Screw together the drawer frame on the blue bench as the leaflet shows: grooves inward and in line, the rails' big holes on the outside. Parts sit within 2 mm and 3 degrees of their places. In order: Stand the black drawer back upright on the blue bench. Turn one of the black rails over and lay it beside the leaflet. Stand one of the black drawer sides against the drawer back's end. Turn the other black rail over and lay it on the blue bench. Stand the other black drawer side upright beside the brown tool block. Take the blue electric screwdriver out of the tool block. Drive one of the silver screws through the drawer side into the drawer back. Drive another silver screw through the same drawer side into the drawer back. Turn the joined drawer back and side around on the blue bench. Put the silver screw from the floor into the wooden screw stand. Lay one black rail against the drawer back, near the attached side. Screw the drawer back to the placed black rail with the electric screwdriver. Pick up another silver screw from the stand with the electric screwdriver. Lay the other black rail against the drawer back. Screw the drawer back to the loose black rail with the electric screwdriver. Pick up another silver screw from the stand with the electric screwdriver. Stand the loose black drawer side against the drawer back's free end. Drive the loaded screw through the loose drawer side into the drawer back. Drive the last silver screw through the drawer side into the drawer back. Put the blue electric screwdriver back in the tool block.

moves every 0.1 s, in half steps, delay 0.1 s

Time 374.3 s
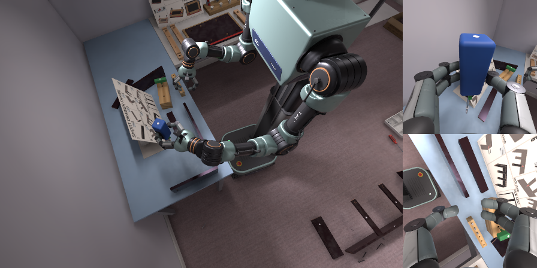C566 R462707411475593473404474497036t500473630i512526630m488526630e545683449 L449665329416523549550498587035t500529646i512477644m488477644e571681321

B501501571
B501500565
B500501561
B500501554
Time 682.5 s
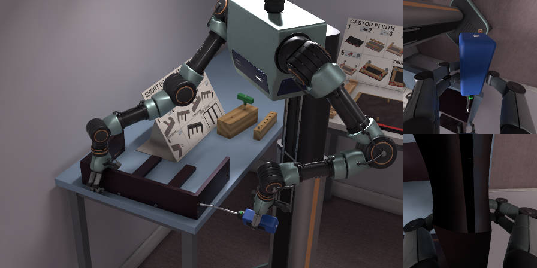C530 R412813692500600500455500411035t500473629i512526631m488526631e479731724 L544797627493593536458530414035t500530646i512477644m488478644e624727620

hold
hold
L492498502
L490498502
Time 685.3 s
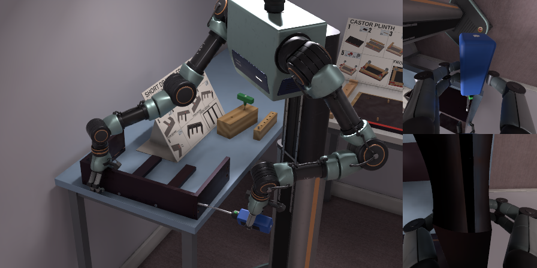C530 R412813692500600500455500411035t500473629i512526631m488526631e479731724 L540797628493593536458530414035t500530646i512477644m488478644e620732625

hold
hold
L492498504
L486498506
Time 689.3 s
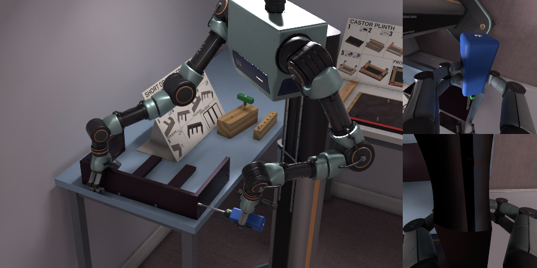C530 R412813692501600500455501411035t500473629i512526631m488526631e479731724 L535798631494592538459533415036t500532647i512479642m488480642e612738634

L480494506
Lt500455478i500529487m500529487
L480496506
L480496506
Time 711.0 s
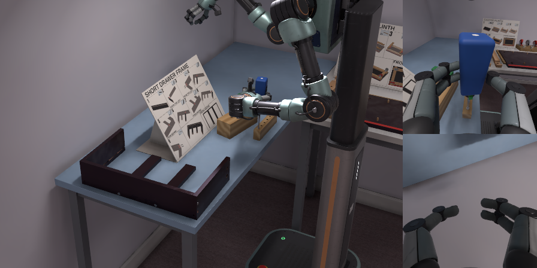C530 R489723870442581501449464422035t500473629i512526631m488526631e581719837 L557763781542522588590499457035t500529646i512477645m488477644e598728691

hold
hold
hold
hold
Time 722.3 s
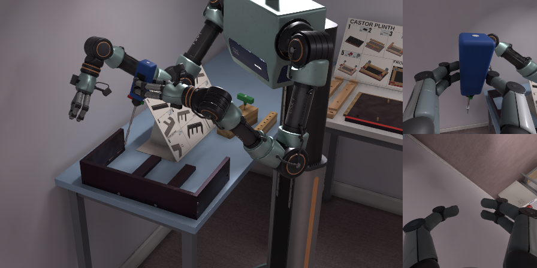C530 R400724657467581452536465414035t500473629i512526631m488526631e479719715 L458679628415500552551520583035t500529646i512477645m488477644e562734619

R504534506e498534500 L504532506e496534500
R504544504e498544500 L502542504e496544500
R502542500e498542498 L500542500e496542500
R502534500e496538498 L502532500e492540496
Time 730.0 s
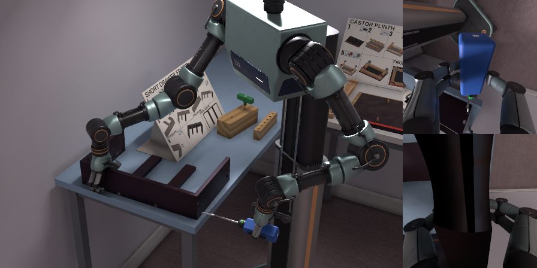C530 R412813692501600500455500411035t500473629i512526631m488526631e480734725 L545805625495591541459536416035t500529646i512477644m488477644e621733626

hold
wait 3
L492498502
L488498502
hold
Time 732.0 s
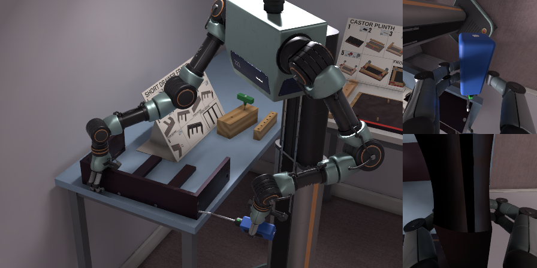C530 R412813692500600500455500411035t500473629i512526631m488526631e480734725 L543804627495591541459536416035t500529646i512477644m488477644e618735628

L492498504
L490500502
L490500502
L490502502
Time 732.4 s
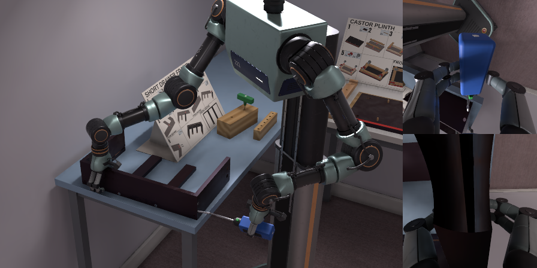C530 R412813692500600500455500411035t500473629i512526631m488526631e480734725 L542804627495591541459536416035t500529646i512477644m488477644e617735629

L490502502
L490502502
L492502502
L492502502
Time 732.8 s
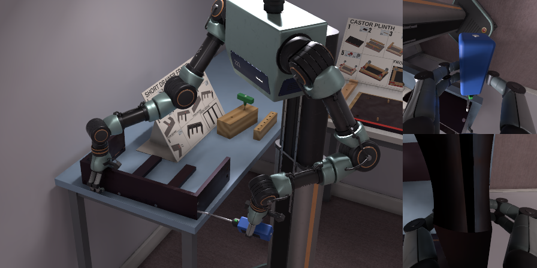C530 R412813692500600500455500411035t500473629i512526631m488526631e480734725 L541805627495591541459536416035t500529646i512477644m488477644e616736630

L492500502
L492498504
hold
hold
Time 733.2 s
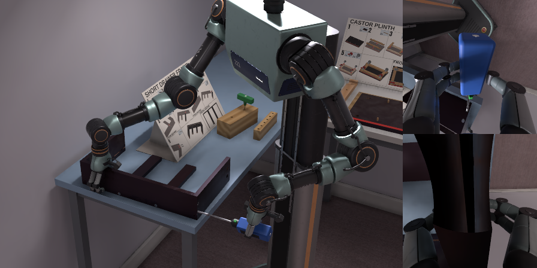C530 R412813692500600500455500411035t500473629i512526631m488526631e480734725 L540806627495591541459536416035t500529646i512477644m488477644e615737631

hold
L494498502
L488498504
L484498506
L482496508
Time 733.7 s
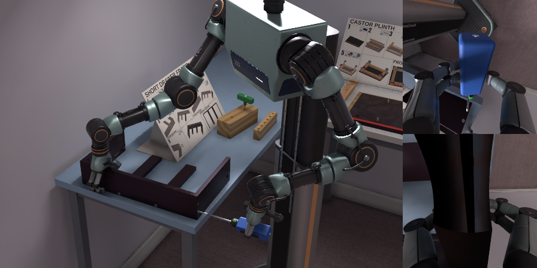C530 R412813692500600500455500411035t500473629i512526631m488526631e480734725 L539806628495591541459536416035t500529646i512477644m488477644e614737632

L484498508
L480496508
L480496508
L480496508
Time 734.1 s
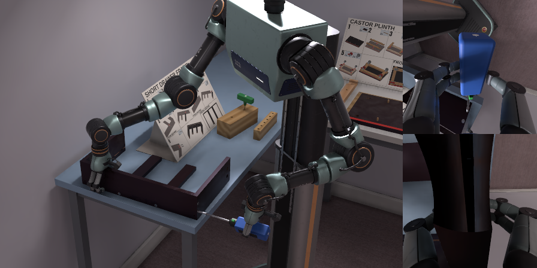C530 R412813692501600500455500411035t500473629i512526631m488526631e479734725 L538806628496591541459536416035t500529646i512477644m488477644e612739634

L480496506
Lt500458481i500532484m500532484
L480494506
L480496506
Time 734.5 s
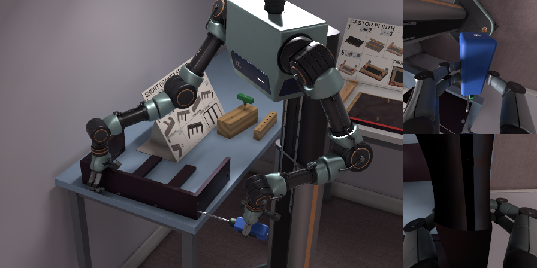C530 R412813692501600500455500410035t500473629i512526631m488526631e479734725 L538806629496591541459536416035t500530647i512478644m488478643e611739635

L480496506
L480496506
L480494506
hold
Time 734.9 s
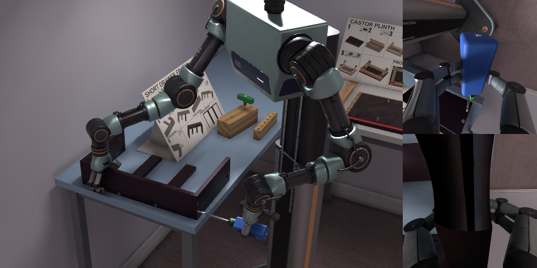C530 R412813692501600500455500411035t500473629i512526631m488526631e479734725 L537806629497591542459537416035t500531647i512479643m488479643e611739635

L482496506
Lt500456479
hold
hold
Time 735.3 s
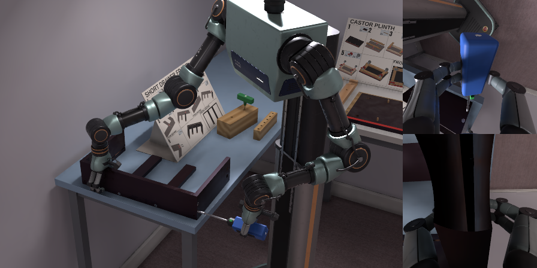C530 R412813692501600500455500411035t500473629i512526631m488526631e479734725 L537806629497591542459537416035t500531647i512479643m488479643e610740635

hold
hold
hold
hold
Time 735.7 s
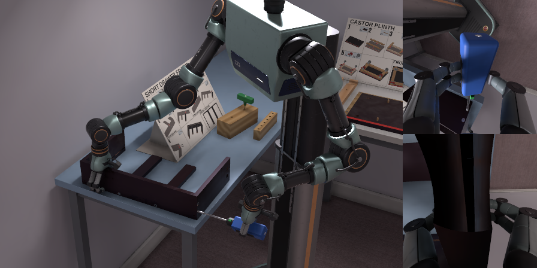C530 R412813692501600500455500411035t500473629i512526631m488526631e479734725 L536806630496591542459537417035t500531647i512479643m488479643e610740635

L488496504
L486498506498500504500
L484498506
L482498506498500506500
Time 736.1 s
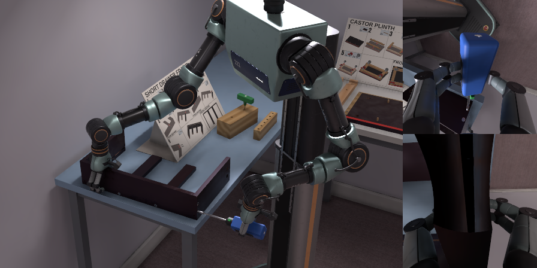C530 R412813692500600500455500411035t500473629i512526631m488526631e480734725 L536806630496590543459538417035t500531647i512479643m488479643e609740636

L482496506
L482496506
L482496506
L480496506
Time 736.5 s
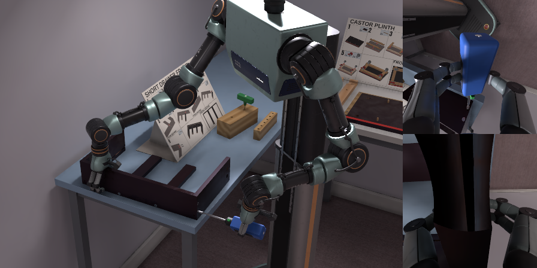C530 R412813692501600500455500411035t500473629i512526631m488526631e479734725 L535806630496590543459538417035t500531647i512479643m488479642e609740636

hold
L480494506
L480494506
L480494506
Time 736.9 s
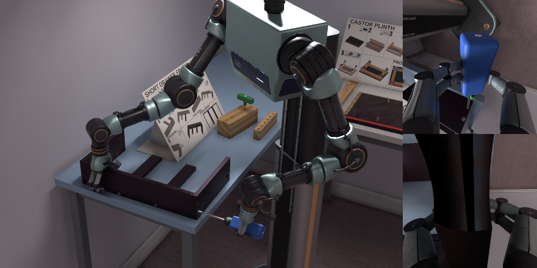C530 R412813692501600500455500411035t500473629i512526631m488526631e479734725 L535806631496590543459538417035t500532647i512479642m488480642e608741637

L480496506
L480496506
L478494506
hold
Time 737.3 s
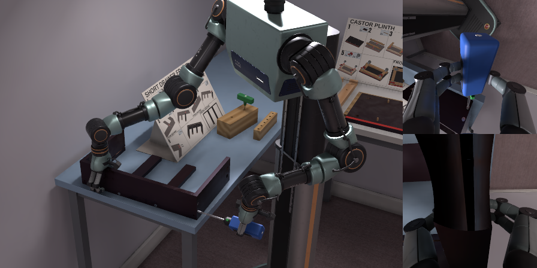C530 R412813692501600500455500411035t500473629i512526631m488526631e479734725 L534806631496590544459538417035t500532647i512479642m488480642e607741637

L480494506
L480496506
L480496506
L480496506
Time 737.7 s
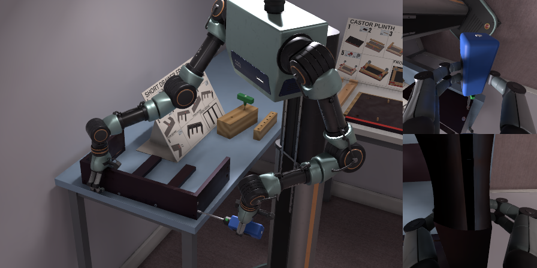C530 R412813692501600500455500411035t500473629i512526631m488526631e479734725 L534806631496590544459539417035t500532647i512479642m488480642e607741637

L480494506
L480494506
L480494506
L480496506
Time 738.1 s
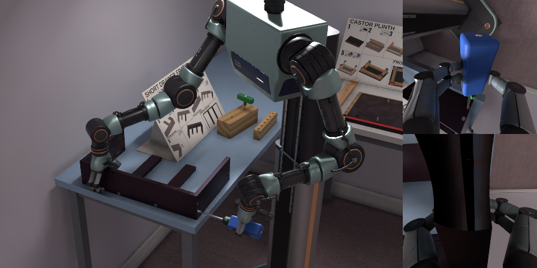C530 R412813692501600500455500411035t500473629i512526631m488526631e479734725 L533806631496590544459539417036t500532647i512479642m488480642e606741638

L480496506
L478496506
hold
hold
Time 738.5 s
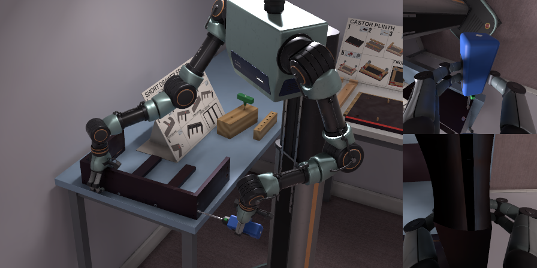C530 R412813692501600500455500411035t500473629i512526631m488526631e479734725 L533806632496590544459539417036t500532647i512479642m488480642e606742638

L480494506
L480494506
L478494506
hold
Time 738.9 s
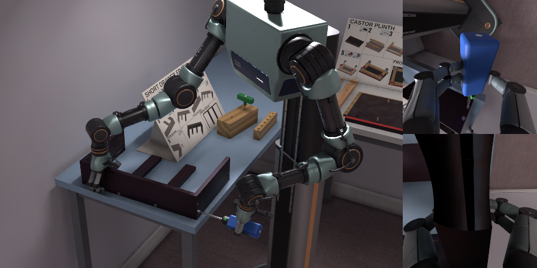C530 R412813692501600500455500411035t500473629i512526631m488526631e479734725 L533806632496590544460539417036t500532647i512479642m488480642e605742638

hold
L478496506m500529487
hold
hold
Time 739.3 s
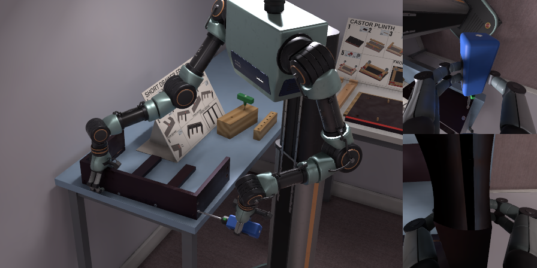C530 R412813692501600500455500411035t500473629i512526631m488526631e479734725 L532806632497590544460539417036t500532647i512479642m488480642e605742639

L478494506t500454475i500525492m500525492
hold
hold
hold
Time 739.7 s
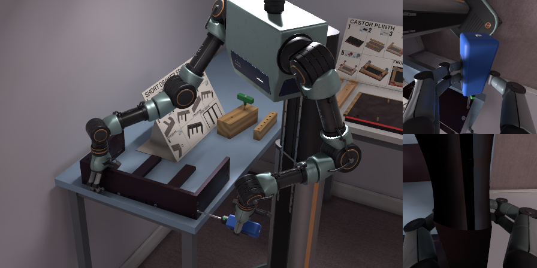C530 R412813692501600500455500411035t500473629i512526631m488526631e479734725 L532806632497590544460539417036t500531647i512478643m488479643e604742639

L478496506
hold
hold
hold
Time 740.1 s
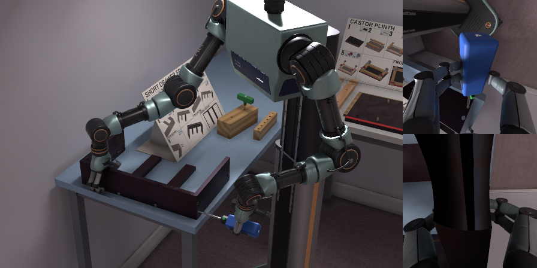C530 R412813693501600500455500411035t500473629i512526631m488526631e479734725 L531806632497589545460540417036t500531647i512478643m488479643e604742639

L480496506
L478496506
hold
hold
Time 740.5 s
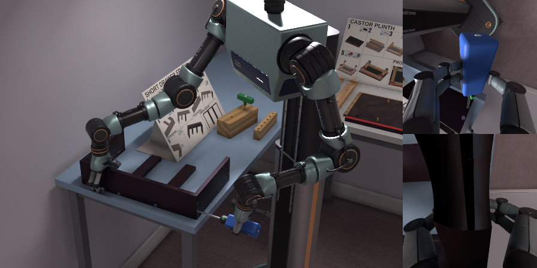C530 R412813693501600500455500411035t500473629i512526631m488526631e479734725 L531806633497589545460540418036t500531647i512478643m488479643e603743640

L480494506
L480494506
L478496506
hold
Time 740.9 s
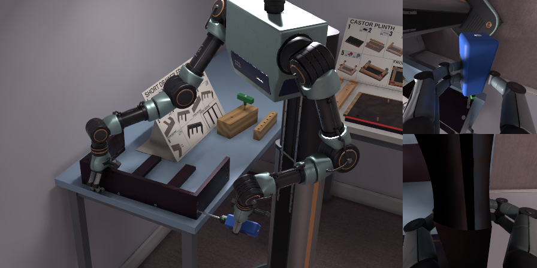C530 R411813693501600500455500411035t500473629i512526631m488526631e479734725 L531806633497589545460541418036t500531647i512478643m488479643e603743640

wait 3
L476494506
hold
hold
L480496502500500506500
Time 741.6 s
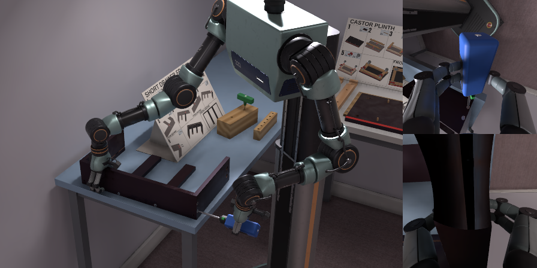C530 R411813693501600500455500411035t500473629i512526631m488526631e479734725 L531806633497589546460541418036t500531647i512478643m488479643e603743640

L484496500508500500500
L488496498512500498500
L490496498514500496500
L490498498512500496500t500456477i500528490m500528490
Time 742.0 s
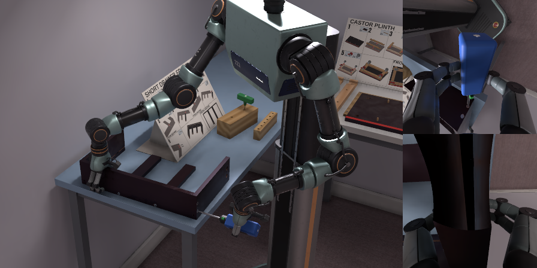C530 R411813693501600500455500411035t500473629i512526631m488526631e479734725 L531806632500584554462550422036t500530646i512477644m488477644e601743635

L490498500508500498500t500458478i500530489m500530488
L492498502502500500500
hold
Lt500459479i500531487m500532487
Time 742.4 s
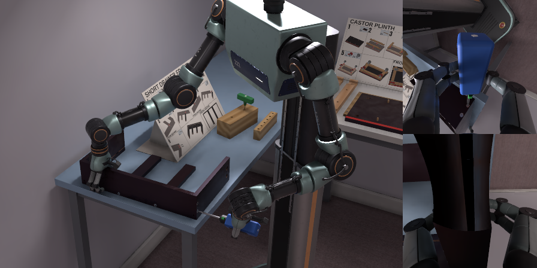C530 R411813693501600500455500411035t500473629i512526631m488526631e479734725 L531806632503581559463556426035t500528645i512476645m488476645e599744631

hold
L492498502500500500500
L492498502504500498500
L492498500508500496500
L494498498506500498500
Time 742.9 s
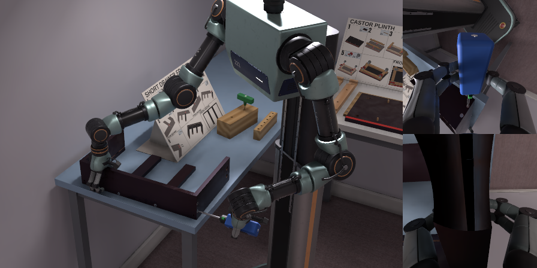C530 R411813693501600500455500411035t500473629i512526631m488526631e479734725 L531806632504580560463557426035t500528645i512476645m488476645e598744630

L498498498
L506498498
L512498494
L518498490498500500500
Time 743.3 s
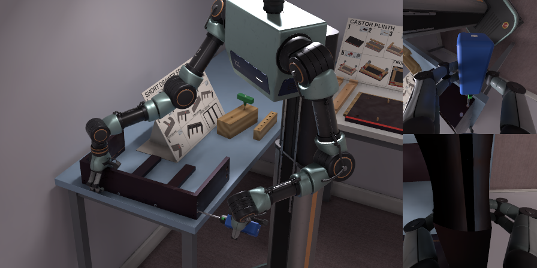C530 R411813693501600500455500411035t500473629i512526631m488526631e480734725 L531806632504578562464559428035t500528645i512476645m488476645e598744629

R518538508 L520498488494500504500t500460480i500532486m500532485
R516532506 L524498490488500506500
R512524506502500498500 L524496490484500506500
R508516504502500500500 L520496492486500506500
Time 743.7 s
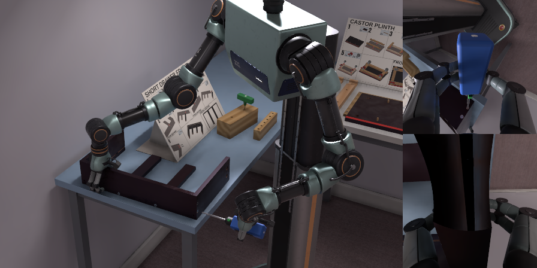C530 R411813693501600500455500411035t500473629i512526631m488526631e480734725 L536806629502581559462555425035t500528645i512476645m488476645e605741626

R506510502502500502500 L514498494490500506500
R504504500500500502500 L506498498
R502498500
R502498500
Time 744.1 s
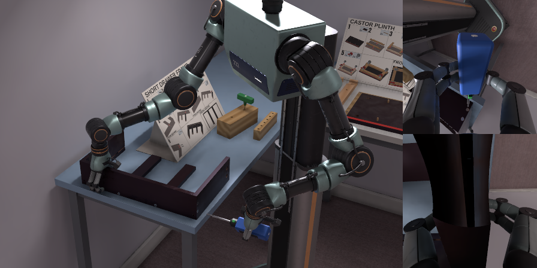C530 R411813692500600500455500410035t500473629i512526631m488526631e481735726 L539806628499585553461548422035t500528645i512476645m488476645e611738626

hold
hold
hold
hold
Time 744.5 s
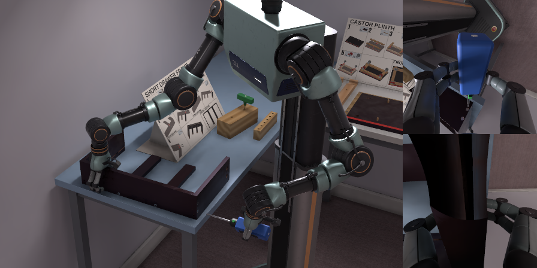C530 R411812692500600500455500410035t500473629i512526631m488526631e481735726 L539806628499585553461548422035t500528645i512476645m488476645e611738626

hold
L506500500
L508500500t500460481m500533484
hold
hold
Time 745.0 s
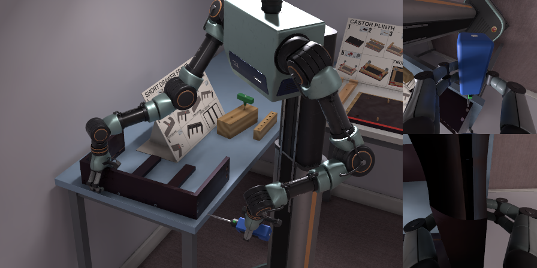C530 R411812692500600500455500410035t500473629i512526631m488526631e481735726 L540806628499585553461548422035t500528646i512476645m488476645e612738625

hold
R502486502 L494498494496490496500
R502468502 L486496484492478492500
R502442502 L474494468486460488500
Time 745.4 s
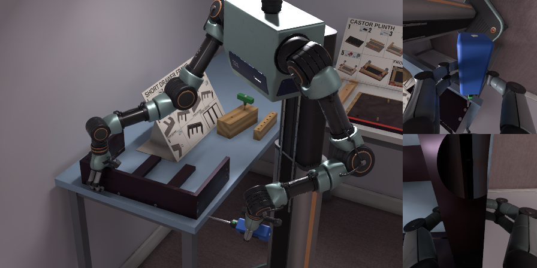C530 R411811692500600500455500410035t500473629i512526631m488526631e481735726 L539806626499586551465548419035t500528646i512476645m488476645e612738625

R502422502 L464492456480446484500t500461482i500533485
R500408500500500502500 L458488446480436482500
R498406500498500504500 L456484444480432484500
R490404492494500510500 L452482440480428488500
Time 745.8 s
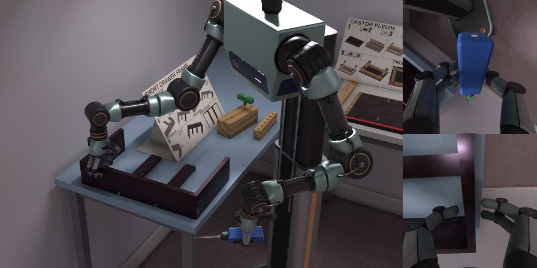C530 R411794692499600500455499410035t500473629i512526631m488526631e483737727 L531805616491592538505538408035t500529646i512476645m488476645e610738623

R484404484488498518500 L454480444484426492500
R476402476482496528500 L454474444486426494500
R474400470478496536500 L456470444486424498500
R476398470474496538500 L456468444488426502500
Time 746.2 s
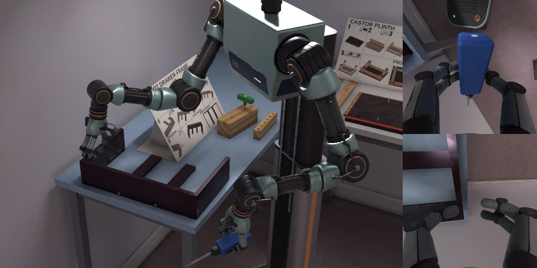C530 R408777689487599492458487410035t500473629i512526631m488526631e485738728 L522801605483596522549527417035t500529646i512476645m488476645e607739620

R482394472474496540500 L456464444492426506500
R490392478474496540500 L454460444494426510500
R498390480476496538500 L454456444494424514500
R506388484476496536500 L458454446496424518500
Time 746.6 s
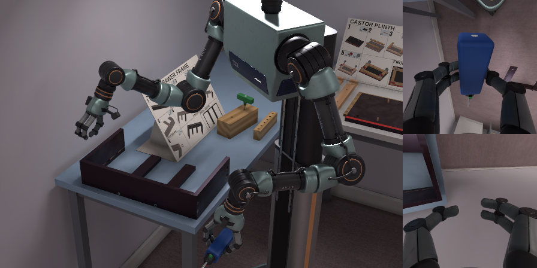C530 R403752681457586472470457415035t500473629i512526631m488526631e489740730 L510794591472596501587526458035t500529646i512476645m488476645e603740616

R512388488476494536500 L458450448498426520500t500461483i500533484m500534483
R520390494478494536500 L460448450502428524500
R526390498478496534500 L460448450502430528500
R530396500478496532500 L462452452504432530500
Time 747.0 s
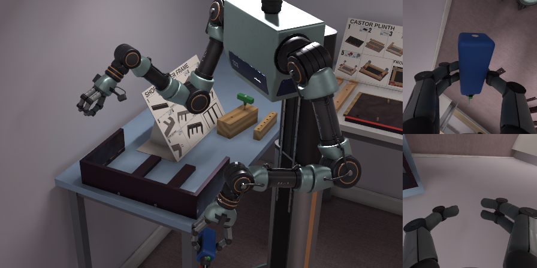C530 R405728679439566457486438423035t500473629i512526631m488526631e493742731 L501784579461591483591540506035t500529646i512477645m488477645e600740613

R532406502482496528500 L462454452506434534500
R526428504486496522500 L462456454508434538500
R520452504490498516500 L464458452510436540500
R510478504 L466458456512440544500
